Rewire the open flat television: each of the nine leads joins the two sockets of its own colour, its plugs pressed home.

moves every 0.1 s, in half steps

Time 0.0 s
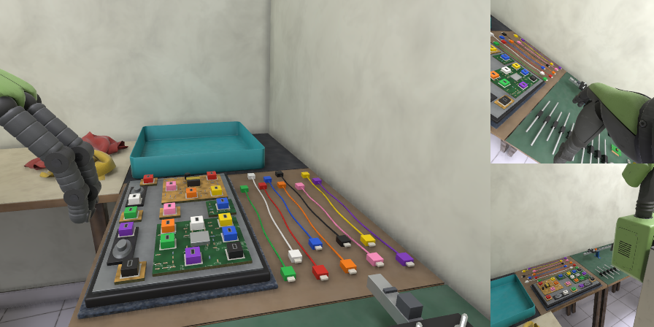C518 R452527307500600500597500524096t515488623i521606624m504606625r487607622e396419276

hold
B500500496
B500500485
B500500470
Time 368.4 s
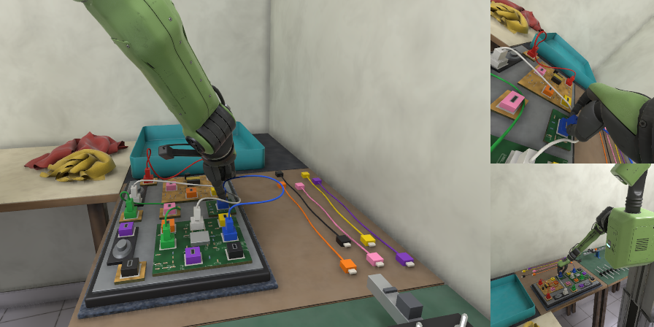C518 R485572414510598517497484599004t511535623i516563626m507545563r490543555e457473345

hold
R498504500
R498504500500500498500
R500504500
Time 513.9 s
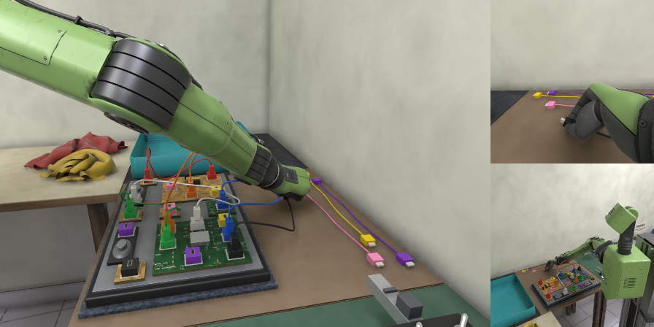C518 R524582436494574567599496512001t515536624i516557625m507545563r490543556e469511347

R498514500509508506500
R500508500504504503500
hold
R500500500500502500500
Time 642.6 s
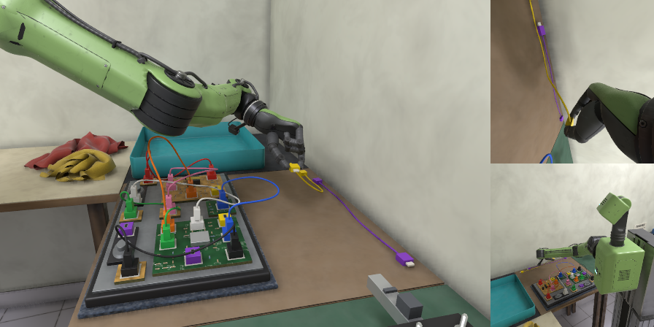C518 R525559421516561423598502522007t515531624i515562626m507545562r490543556e467517385

R500454500e500456500
R498456498e500456500
R498456498e500456500
R498454500e500456500
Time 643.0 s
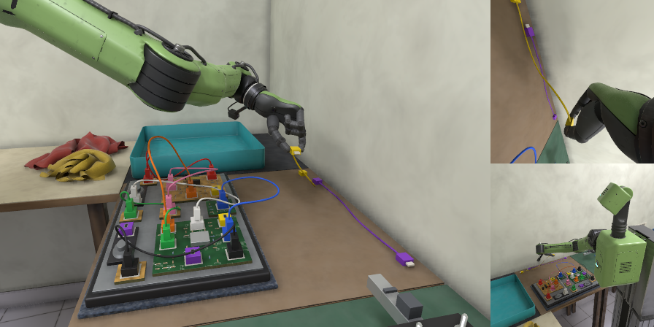C518 R525548421516561423598502522007t515531624i515562626m507545562r490543556e467508385

R500452500e500454500
R500452500e500454500
R500454498e500456500
R498454498e500456500
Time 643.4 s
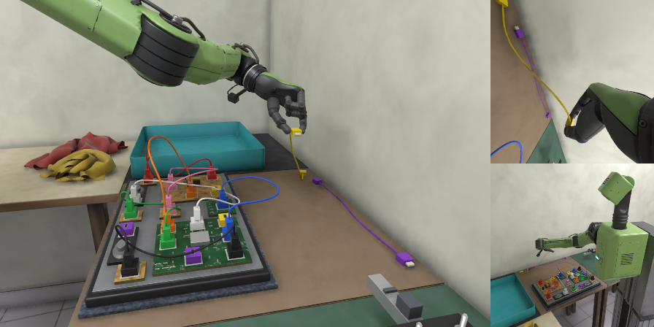C518 R525537421516561423598502522007t515531624i515562626m507545562r490543556e467497385

R498454498e500456500
R500456500e500456500
R500464500e498460500
R498474500e498468500
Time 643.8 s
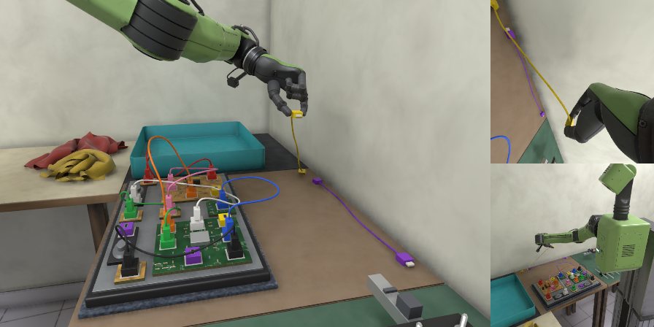C518 R525529421516562423598502522007t515531624i515562626m507545562r490543556e467488385

R498484500e498482500
R500494500
hold
hold
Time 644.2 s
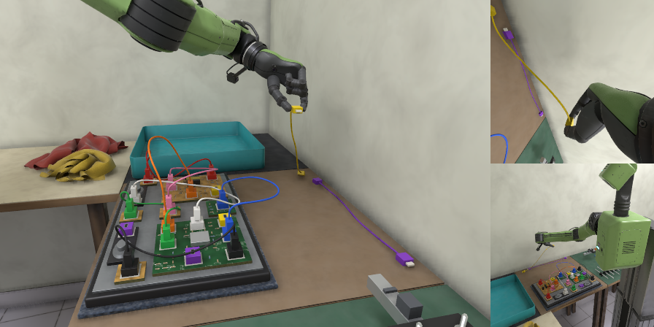C518 R525527421516562423598503522007t515531624i515562626m507545562r490543556e467486384

hold
B500500498
B500500487
B500500470
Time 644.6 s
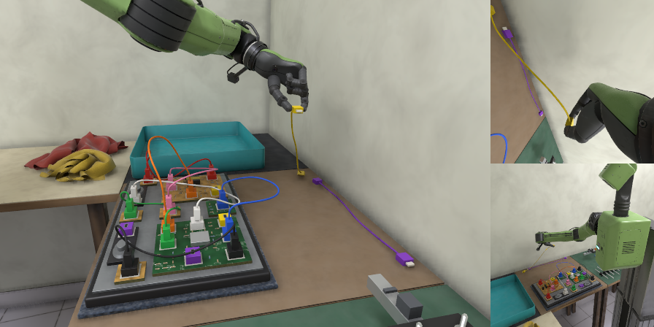C518 R525526419515562423598502521007t515531624i515562626m507545562r490543556e467486383

B500500453
R501500494 B500500446
R501500496 B500500450
B500500465
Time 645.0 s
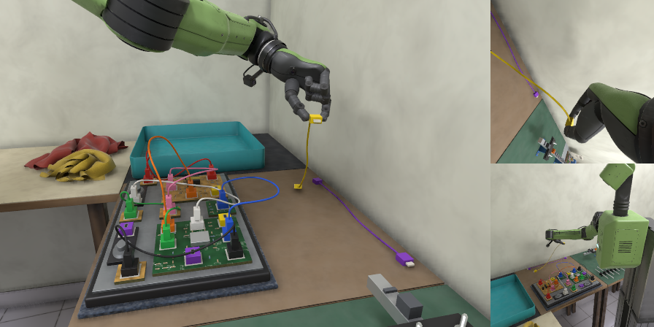C518 R530527396505562421600502508007t515531624i515562626m507545562r490543556e467486366

B500500485
R497498508
hold
R500498500
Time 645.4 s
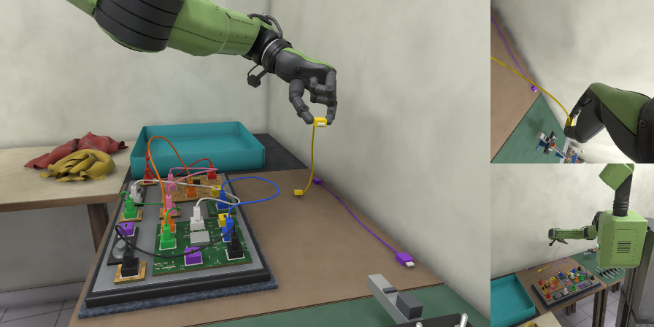C518 R530527388501562421600503504007t515531624i515562626m507545562r490543556e466486363

hold
hold
hold
hold
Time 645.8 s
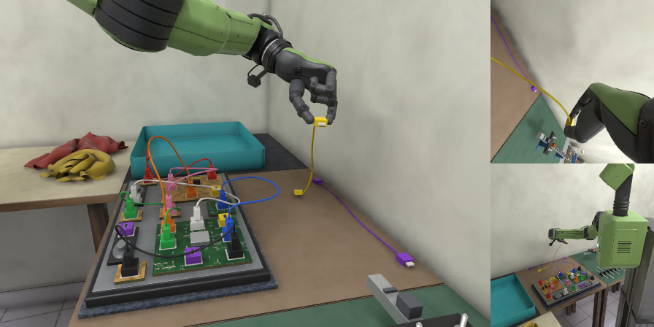C518 R530526388501562421600502504007t515531624i515562626m507545562r490543556e466486363

R473506503505504493500
R442512506511506482500
R417516508524508470500
R406516506535510463500t500509498i502491497
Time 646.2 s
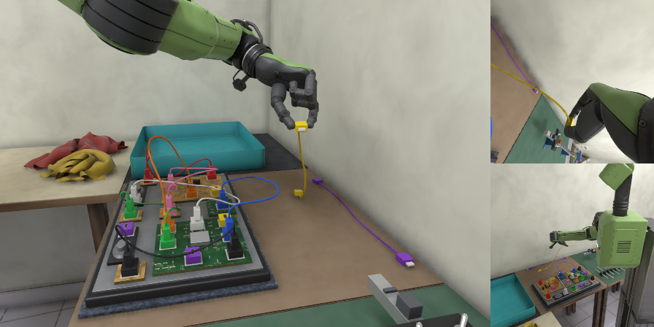C518 R522529389505566425600493501007t515531624i515562626m507545562r490543556e464486357

R406518504543506463500t500510497i502489496
R412516503549502466500t500513497i502487496
R418516504554506471500t501515496i502486496
R422516503559514476500t502517495i502485495
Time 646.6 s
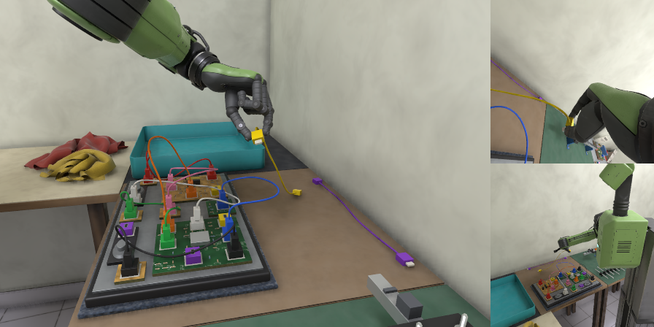C518 R502533391525585454593467488006t514532624i516561626m507545562r490543556e462483344

R427518501560522482500t503518494i503482494
R431520502559528488500i503482493
R439526501558534492500t502515495i502485494
R447530501556540494500t502509498i501490497
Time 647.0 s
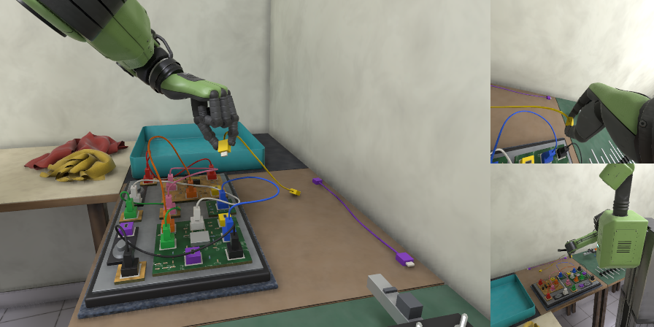C518 R487538393530595489584469456006t514532624i516561625m507545562r490543556e457483337

R457538503551546497500t502507498i500493498
R465544504545552498500
R475552504539556497500
R483560505533556498500
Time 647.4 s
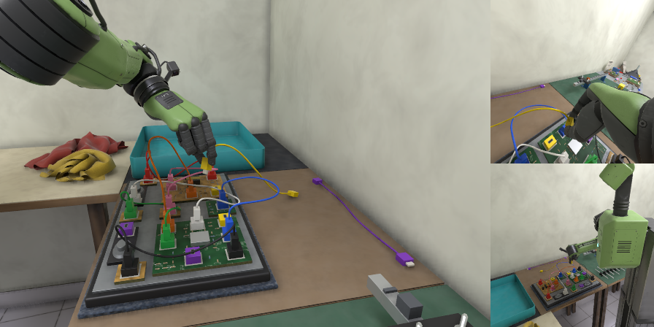C518 R480546394532594509564486424007t515531624i515562625m507545562r490543556e447495337

R495566505522552500500
R505566505512546500500
R509556506504534503500
R507544505499520504500t501510497i501490497
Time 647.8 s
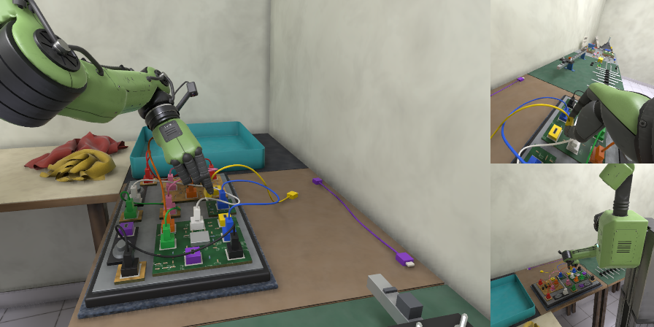C518 R480561395536593509529498404007t515531624i515562625m507545562r490543556e439506345

R504526503497510504500t501508498i501492498
R502512500498506502500
R500506500
hold
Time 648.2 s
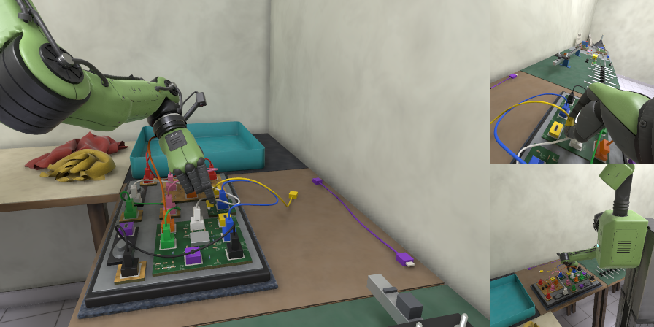C518 R481565395535594506524497403007t515532624i515562626m507545562r490543556e438509348

R500500500500500500500
hold
hold
R520506503498502502500
R537514507494504501500
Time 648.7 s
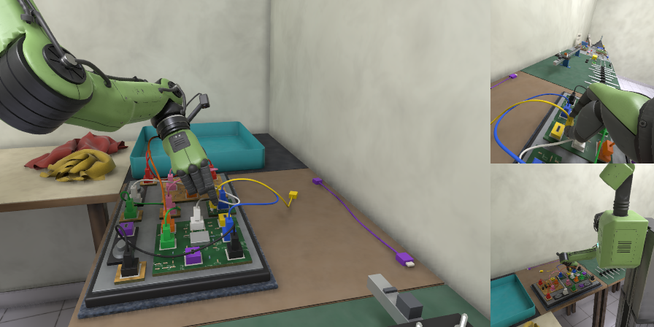C518 R484566395535594504523496403007t515532624i515562626m507545562r490543556e438509350

R539516509
R529516507
R516514503500500502500
R506510501
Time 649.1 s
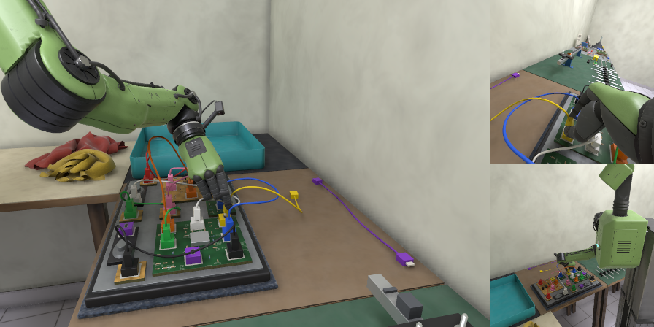C518 R489569396534594503522495403007t515532624i515562626m507545562r490543556e440509354

R500508500
R500506500
R500504500
R498504498500500502500
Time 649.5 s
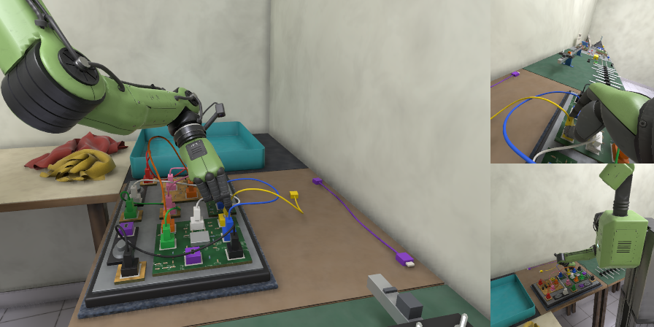C518 R489570396533594503522495403007t515532624i515562626m507545562r490543556e440510355

R494504497t501510497i502490497
Rt501512496i502488496
R494502497t500514496i502487496
R492502497t501515495i502485495
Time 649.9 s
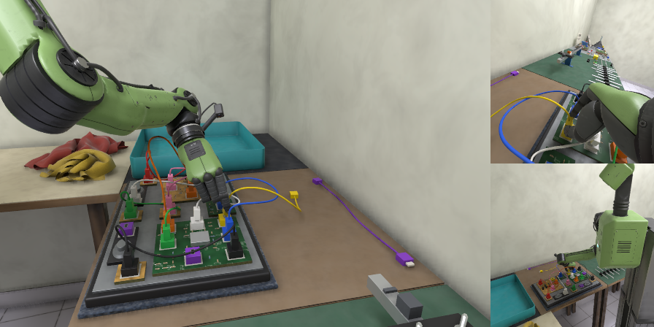C518 R488570396533594503522495403006t515532624i516561625m507545562r490543556e439510355

R490504496t501517494i503483494
R490504496500500502500t501518494
R490504496
hold
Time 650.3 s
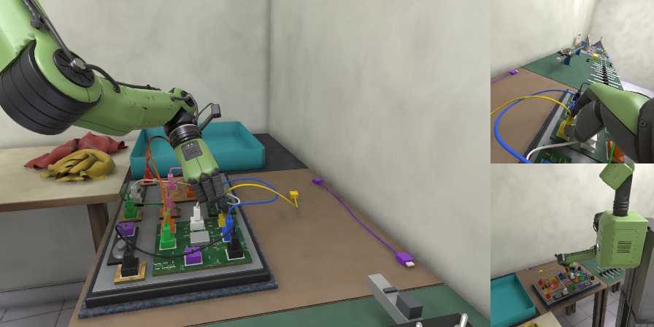C518 R487571396532595503522495403006t516532624i517562625m507545562r490543556e439510354

hold
R500504500
R502504500
R502504498
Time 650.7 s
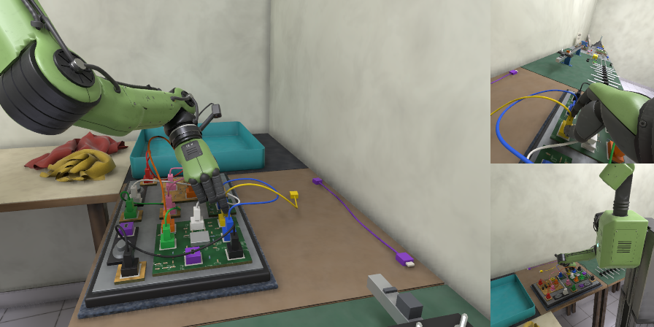C518 R487571396532595503522495403006t516532624i517562625m507545562r490543556e439510354

R502504498
hold
hold
Rt501521492i502479491m500500501
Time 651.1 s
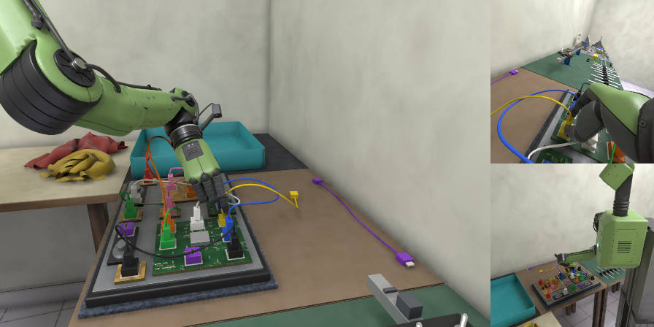C518 R487571396532595503522495403006t516532624i517561625m507545562r490543556e439510354

Rt503533485i505468484r500500501
Rt504537482i506464481
R499504496502494500500
R499504494502492498500t504537481r500500499
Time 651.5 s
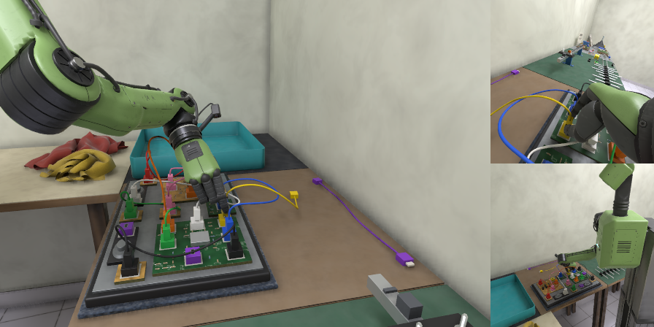C518 R487571396532595504524496403005t516533624i516561625m507545563r490543557e439510353

R499504492503504494500
R499504496503516494500
R498504502496514501500
R501504508490502510500
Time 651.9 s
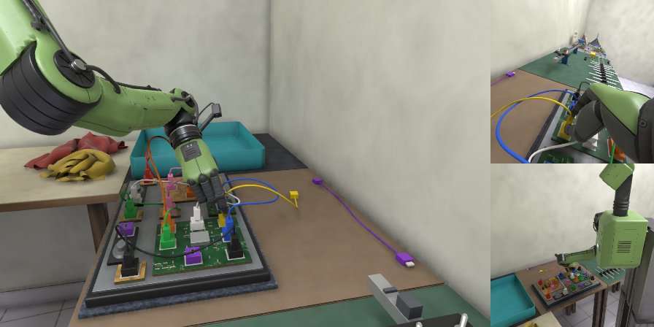C518 R487571396535594503518496402005t516533623i516561625m507545563r490543555e438510354

R503504507489490514500
R502504502494482511500t504535482i507463480m500500499
R499506494507488497500
R497508485514498488500
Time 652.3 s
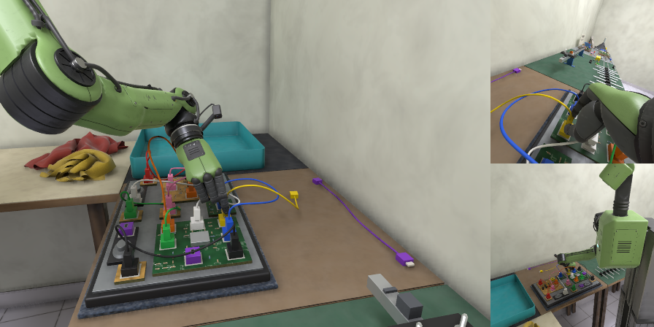C518 R487571396532595504526496404004t516534623i515561625m507545562r490543555e439510354

R499510492503508496500
R502508500488516508500
R500510502496514501500
R496510499509506494500
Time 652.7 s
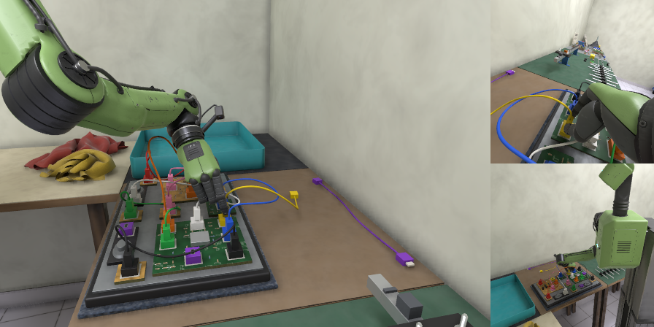C518 R487571396533594501518495402004t517534623i515562625m507545562r490543555e439511356

R499510496504492501500
R505510495492482513500t502535483
R503512496494486509500
R498514498504496499500
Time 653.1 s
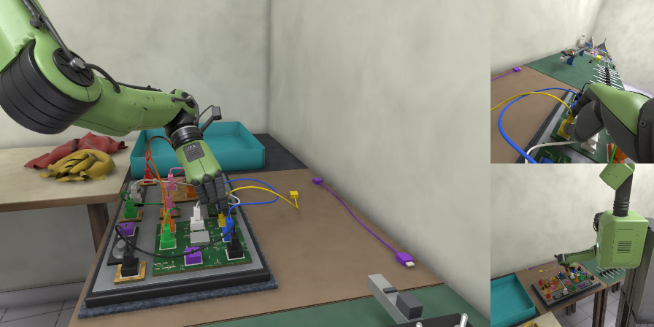C518 R487572396530595503527495404004t517534623i515562625m507545562r490543555e439510354

R499514496504504499500
R501512494496508501500
R501512496495508503500
R501512496500504500500
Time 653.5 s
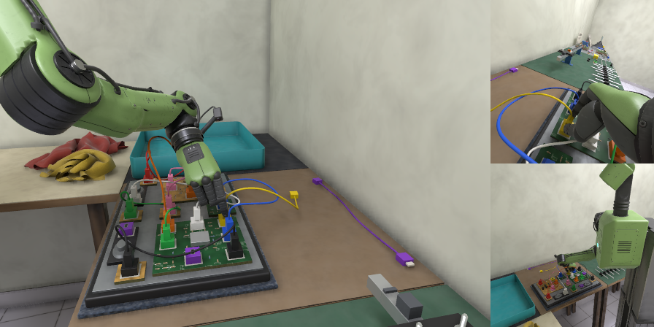C518 R487572396531595502522495403004t517534623i515561625m507545562r490543555e438511355

R499512494
hold
Rt501535482
hold
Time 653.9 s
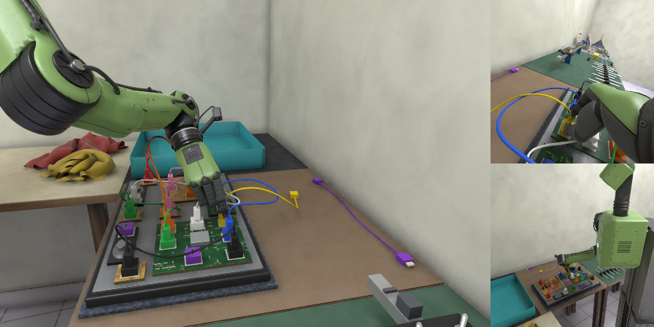C518 R487572396532595503522496403005t517533623i515561625m507545562r490543555e438510354

hold
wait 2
R499514494499492504500
R499516492499486508500t500535483i507464480
R501516494494492509500t503535483i508464480
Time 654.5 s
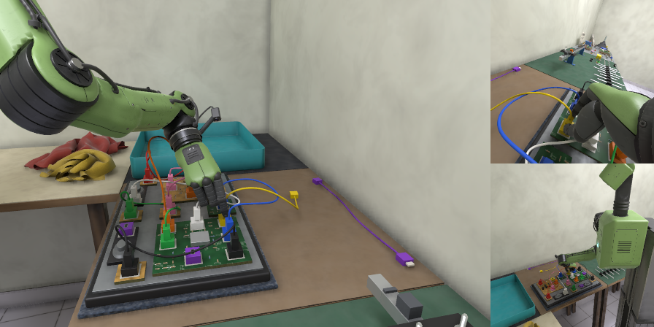C518 R487572396530595504527496404005t518533623i516561625m507545562r490543555e438510353

R500518498492504509500
R501520496
R499522492500502502500
R499520492502502500500
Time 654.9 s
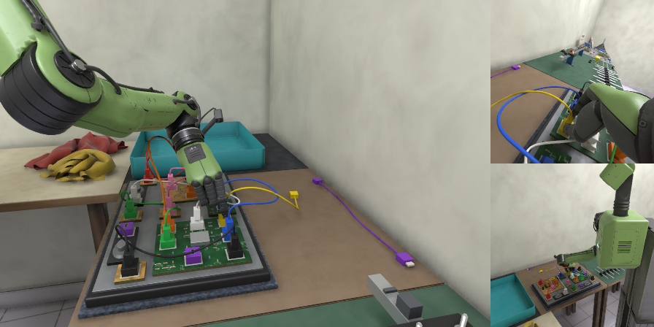C518 R487573396528596501526494404005t518533623i516561625m507545562r490543555e438511355

hold
hold
R501516494500500502500t501528488i506472487
R501510496t500510497i502490497
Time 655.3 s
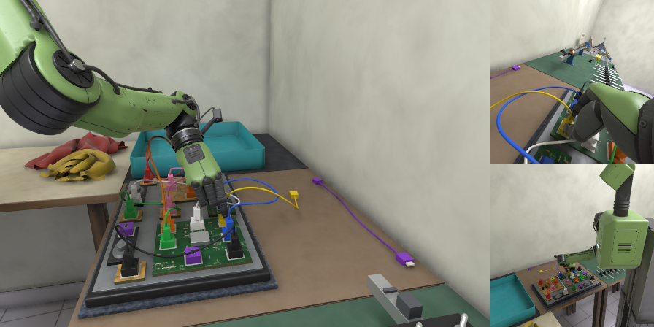C518 R487573396529596502526494404005t519533623i516561625m507545562r490543555e438511355

R500506498t500499500i500501500
R500502498500502500500t500498500i500502500
R500500500t500497500i500503500
R498496500500500500500t500497500i500503500
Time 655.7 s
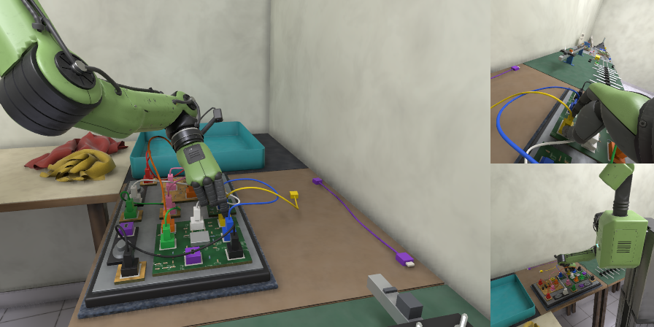C518 R487573396529596502525494403010t518529624i516564625m507545562r490543555e438511355

R494474499500492498500t498495500i499505500m500499505r500498505
R490448496501484494500i499503500m500500507r500497506
R493422495500476488500t498497500m499501507r500497507
R501408494498474486500t498499501m500500502r500500506
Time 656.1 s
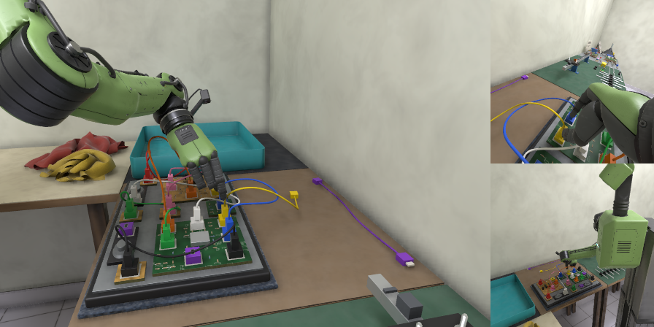C518 R486562395533594506535493407016t517525624i515568625m507544568r490540561e441506348

R535418500497482481500m500498504
R570440504495494481500m500499504
R594472508495510483500m500499504r500500501
R606494510498522487500
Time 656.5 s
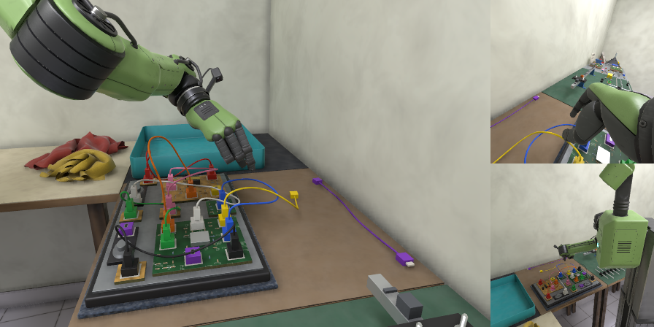C518 R502549396545589504537485408015t515525625i515568625m507543573r490540565e450498347

R610504509504530490500m500501502
R608506507508532491500
R608508507512530492500
R605510506515528495500
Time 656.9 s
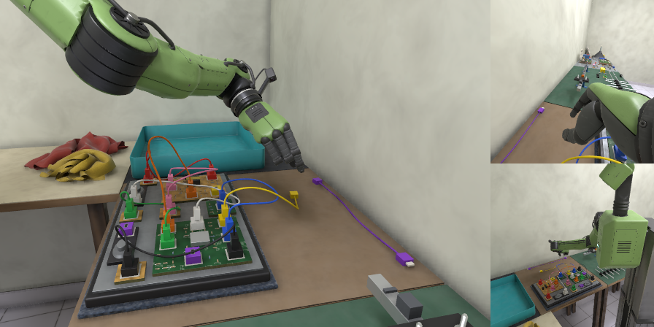C518 R526551398551586498514490402016t515525625i515568625m507544574r490540566e456499363

R587508503515522497500
R563506501513514496500
R533504500
R508502499502502498500
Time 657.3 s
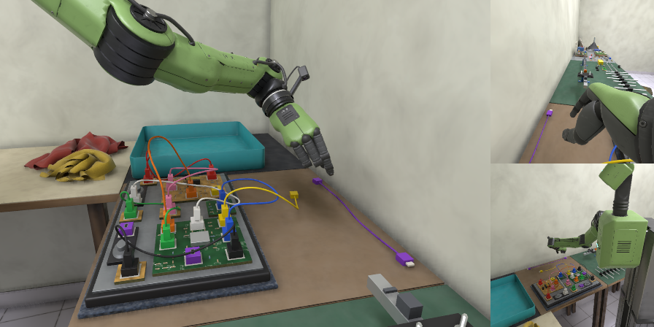C518 R537552398552586500505497400016t515525625i515568625m507544574r490540566e460497374

R498500500
hold
R500500500500500500500 B500500501
R500500500 B500500511
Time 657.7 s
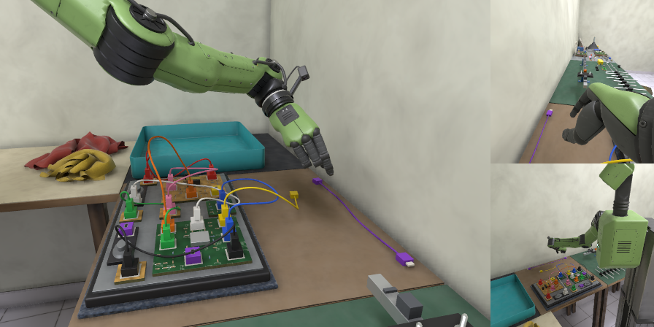C518 R537552399552585500505497400016t515525625i515568625m507544574r490540566e460497374

B500500529
R497500504 B500500546
R497498506 B500500554
B500500550
